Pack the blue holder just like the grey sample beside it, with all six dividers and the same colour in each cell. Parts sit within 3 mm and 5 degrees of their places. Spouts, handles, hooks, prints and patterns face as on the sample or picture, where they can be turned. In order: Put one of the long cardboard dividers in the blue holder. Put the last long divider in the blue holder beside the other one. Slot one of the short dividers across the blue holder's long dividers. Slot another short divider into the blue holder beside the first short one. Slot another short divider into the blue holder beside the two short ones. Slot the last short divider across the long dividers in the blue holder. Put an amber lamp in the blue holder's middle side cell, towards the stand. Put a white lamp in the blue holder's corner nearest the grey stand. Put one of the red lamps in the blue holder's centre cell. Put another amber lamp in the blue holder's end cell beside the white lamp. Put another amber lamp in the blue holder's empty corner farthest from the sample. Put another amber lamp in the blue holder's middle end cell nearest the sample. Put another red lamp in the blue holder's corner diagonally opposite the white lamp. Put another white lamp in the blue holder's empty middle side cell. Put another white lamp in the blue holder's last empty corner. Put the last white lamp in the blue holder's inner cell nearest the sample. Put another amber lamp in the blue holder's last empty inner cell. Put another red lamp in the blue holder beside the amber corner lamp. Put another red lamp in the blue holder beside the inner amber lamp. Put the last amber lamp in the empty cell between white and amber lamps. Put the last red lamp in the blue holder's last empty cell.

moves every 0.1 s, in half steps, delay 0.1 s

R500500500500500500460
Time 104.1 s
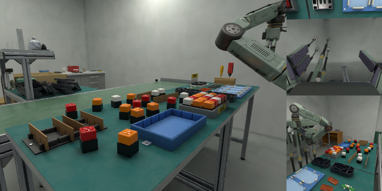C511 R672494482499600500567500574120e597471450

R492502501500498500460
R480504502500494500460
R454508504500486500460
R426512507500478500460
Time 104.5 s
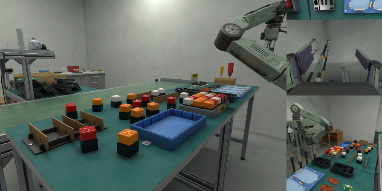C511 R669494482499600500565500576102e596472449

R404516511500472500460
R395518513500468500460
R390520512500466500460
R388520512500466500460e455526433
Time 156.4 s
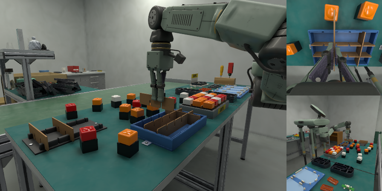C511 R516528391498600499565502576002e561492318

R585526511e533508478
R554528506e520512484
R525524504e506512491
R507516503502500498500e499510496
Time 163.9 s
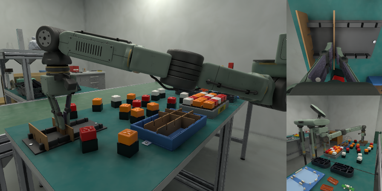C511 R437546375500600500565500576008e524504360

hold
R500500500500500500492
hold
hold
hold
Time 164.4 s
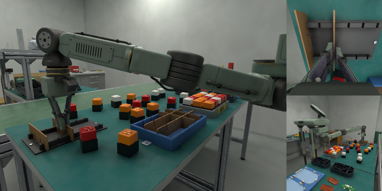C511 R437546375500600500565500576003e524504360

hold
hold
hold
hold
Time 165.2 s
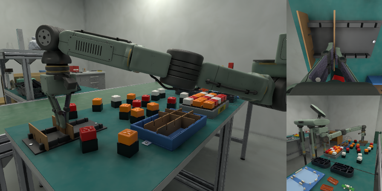C511 R437544375500600500565500576002e524503361

R537420503e522454476
R560432507e540458438
R585460507
R601486510
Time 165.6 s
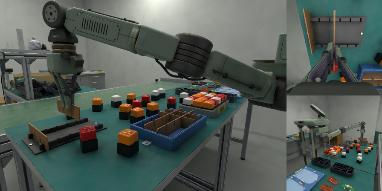C511 R444529376499600499565501576002e528495355

R610498511
R610500511e560496418
R608502511e559494430
R610502511e560496436
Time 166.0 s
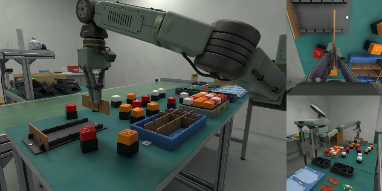C511 R466527378499600499565501576002e541493335

R608502511e555498445
R606502511e554500452
R610502513e555500456
R608504511e554502460
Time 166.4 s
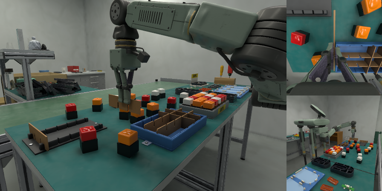C511 R489527380499600499565501576002e553492323

R608508511e554502462
R604510512e551504466
R595518509e546508471
R581524508
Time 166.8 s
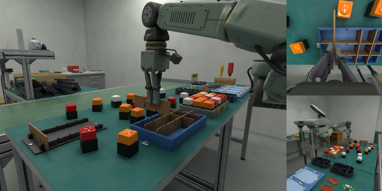C511 R511528383499600499565501576002e565492314

R554528506
R525526504
hold
R502506502
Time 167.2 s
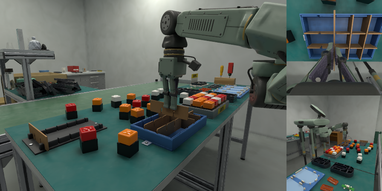C511 R523533384500600500565501576002e571495310

hold
hold
hold
R500504498
R500508498
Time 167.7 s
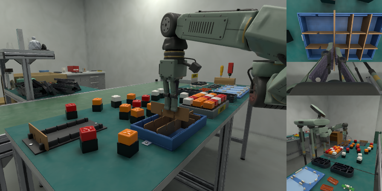C511 R523534384500600500565500576002e571496310

R500510500498500500500
R500510500
R500510500
R500512500
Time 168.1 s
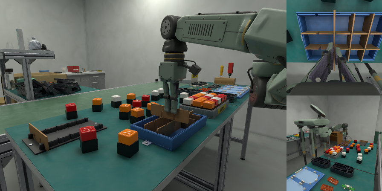C511 R523536384500600499565501576002e570496310

R500512500
R500512500
R500514500
R500514500e504500497
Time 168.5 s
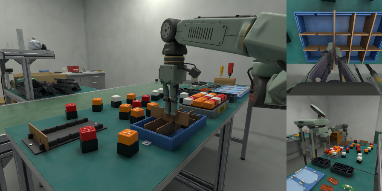C511 R523538384500600499565501576002e570498310

R500514500500500500500
R500514498
R500514500
R500510500
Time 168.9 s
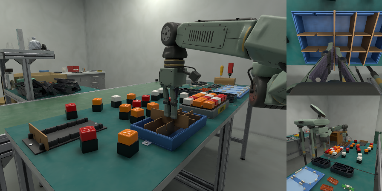C511 R523541384499600499565501576002e571498309

R500506500
hold
hold
R500502500500500500511
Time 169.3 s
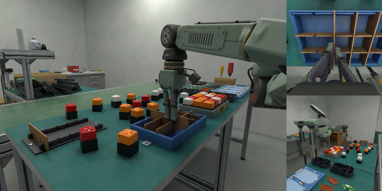C511 R523542384499600499565501576002e571499309

hold
hold
hold
hold
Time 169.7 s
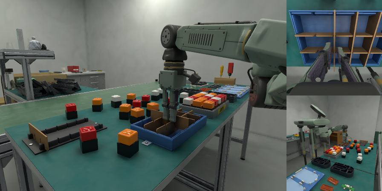C511 R523542384499600499565501576017e571499309

R500492500
R500482500
R501476506
R502476512
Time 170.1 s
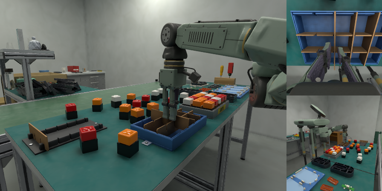C511 R523540384499600499565501576017e571498309

R503488518
R504504522
R503516516
R501524508e498502500
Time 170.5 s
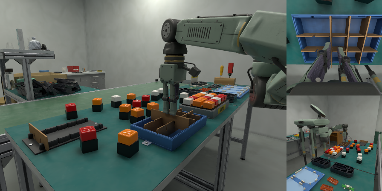C511 R524538387499600499565501576017e569496311

R500526502
R500524500
R500518500
hold
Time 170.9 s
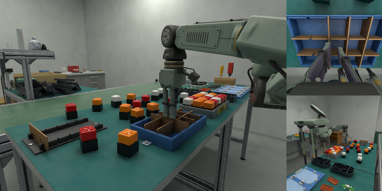C511 R524542388499600499565501576017e568497311

hold
R500496500
R500484500
R500462500
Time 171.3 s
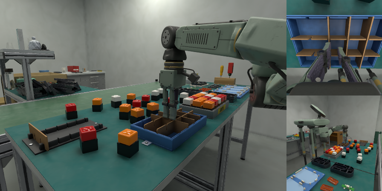C511 R524542388499600499565501576017e568497311

R500448500
R500454500e503474508
R500468498
R500484500
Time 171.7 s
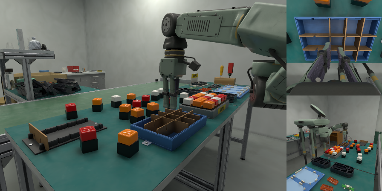C511 R524532388499600499565501576017e568493312

hold
hold
hold
hold
B503506500
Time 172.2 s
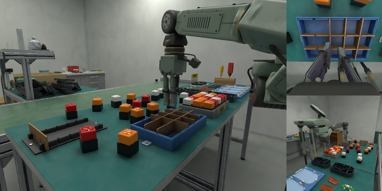C511 R524531388499600499565501576017e568492313

B507515500
B512524500
B515530500
B515531500
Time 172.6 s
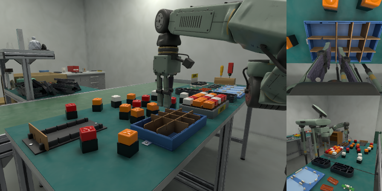C511 R517531385499600499565501576017e563492311

B512525500
R502498500 B508516500
hold
hold
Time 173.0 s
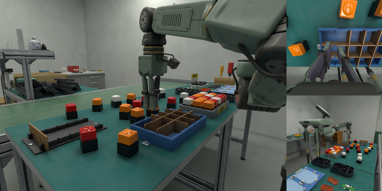C511 R506531381500600499565501576017e552492306

hold
hold
hold
hold
R487500496
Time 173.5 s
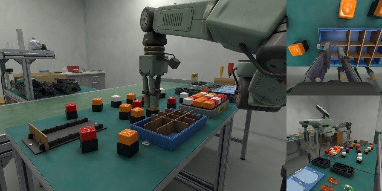C511 R507531381499600499565501576017e552492306

R470502493
R443502486
R419502480e468506516
R402504477e463504521
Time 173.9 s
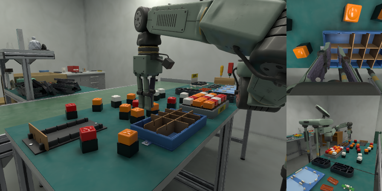C511 R501531380500600499565501576017e549493307

R394504475e456506526
R391502473e454506529
R389504471500498502500e451506533
R387504472e450506538
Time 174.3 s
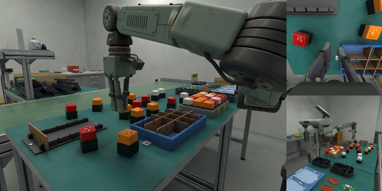C511 R479532375500600500565500576017e540495312

R389504473e447504544
R389504473e448504548
R389506473e445506555
R389508473e442508563
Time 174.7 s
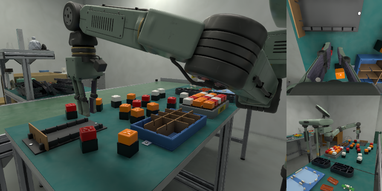C511 R456533369501600500564499577017e529496322

R392512475e442510572
R398520476e441510578
R411526480
R443526486
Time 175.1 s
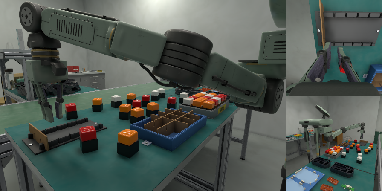C511 R434535363501600501564499576017e516498337

R470524493498498502500
R489514498
hold
hold
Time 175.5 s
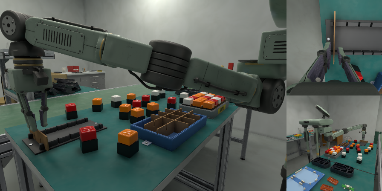C511 R426540361501600500564499577017e511501345

hold
R498514500500502502500
R498528502500504502492
R498532502
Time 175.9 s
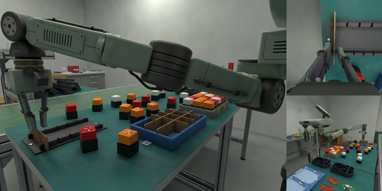C511 R425541361500600500564500577017e512501344

R500524500
R500514500
hold
hold
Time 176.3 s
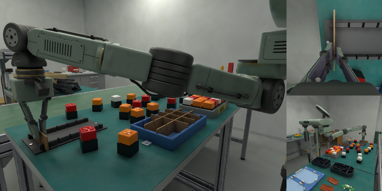C511 R425547362500600500565500576008e512504342

R500498500500500500492
hold
hold
hold
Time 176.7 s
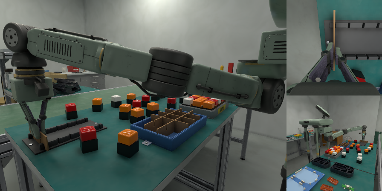C511 R425546362500600500565500576003e512504342

hold
hold
hold
hold
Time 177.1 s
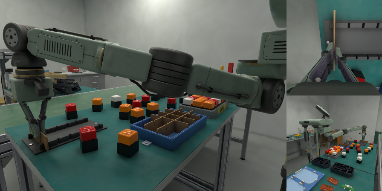C511 R425546362500600500565500576002e512504342

R500488500
R502472500
R506444501
R517424503e508456509
R542420507
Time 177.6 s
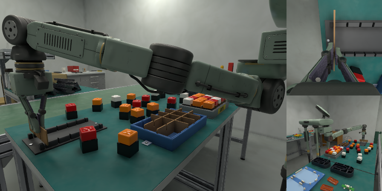C511 R426540362500600500565500576002e512502343

R569432508
R592462512
R604488516e560490418
R610502515e565494421
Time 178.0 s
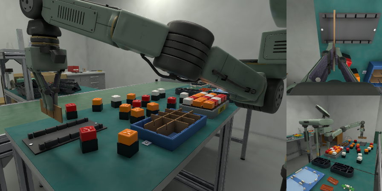C511 R439527364498600499565501576002e520494334

R612502514e563496432
R615500516e562500438
R613500516e561500446
R611502517e559500453
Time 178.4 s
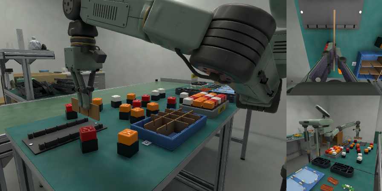C511 R462527367498600499565502576002e534493318

R609502517e556500459
R609502517e558500461
R613504516e557502465
R610508515e557504467
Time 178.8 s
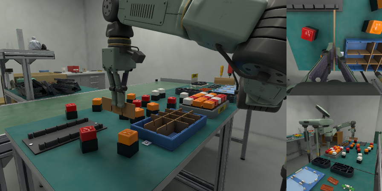C511 R485527370498600499565502576002e547492309

R608512515e555506470
R600518514e550508475
R588524513502500498500e543514478
R556528508e527516483
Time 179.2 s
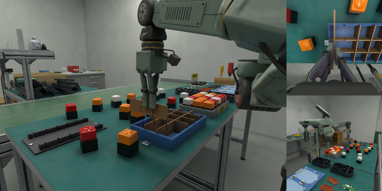C511 R508529373498600499565502576002e559493303

R525526506e510514490
R507518503
hold
R500500500
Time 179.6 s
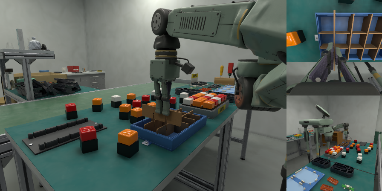C511 R515534374499600500565501576002e562496300

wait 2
R502502500
R502506500
R500510500
R500512502
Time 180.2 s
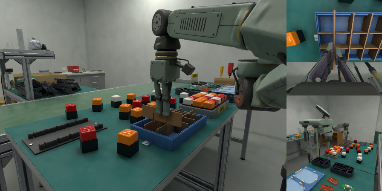C511 R515535374499600500565501576002e562496300

R500512502
R500510500
R500510500
R500512500
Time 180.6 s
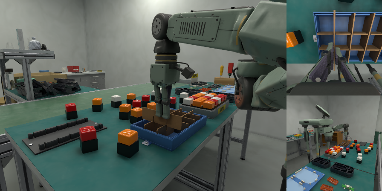C511 R515537375499600500565500576002e562497300

R500514498
R500514498
R500514498
R500514500
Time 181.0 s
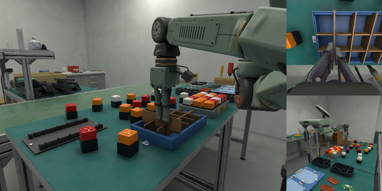C511 R515540374499600500565500576002e562499299

R500514500
R500510500
hold
hold
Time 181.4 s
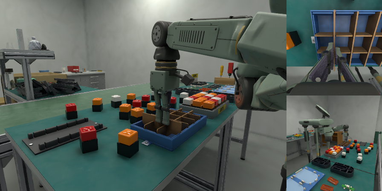C511 R516542374499600500565500576002e562500299

R500500500500500500511
hold
hold
hold
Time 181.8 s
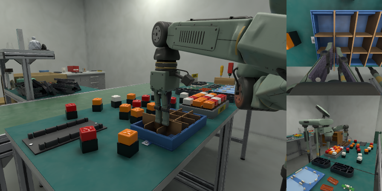C511 R515542374499600500565501576010e562500299

hold
R500492500
R500484500e503484506
R501478506
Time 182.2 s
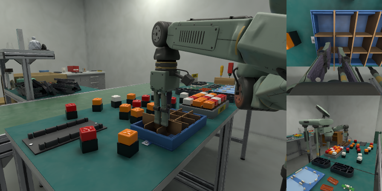C511 R516541374499600500565501576017e562500299

R502476512
R503488518
R502502522
R503516516
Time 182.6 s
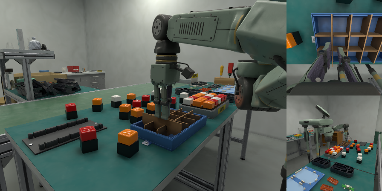C511 R516537377499600500565501576017e561496301

R501522508
R500526500
R500524500
R500516500
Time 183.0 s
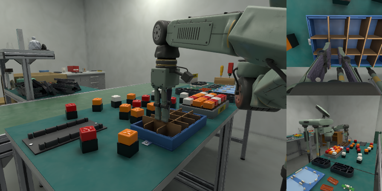C511 R516541379499600500565501576017e559497301

R500508500
hold
hold
R498494502
R495480505500500500535
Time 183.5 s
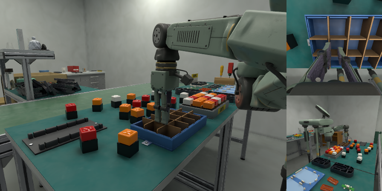C511 R516542379499600500565501576017e559498301

R481460518500494500500e481466520
R463448533500488500500e464450535
R443454553500484500500e440452550
R429468566502480500500e411484559
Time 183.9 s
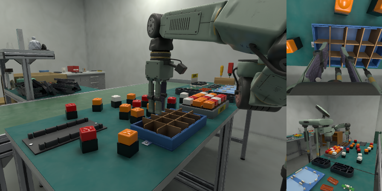C511 R510533384499600499561501580035e555492305

R421484571502478500500e408494563
R420494573500478500500e419484570
R420498573500476502500e420496573
R420500573500476502500e420514573
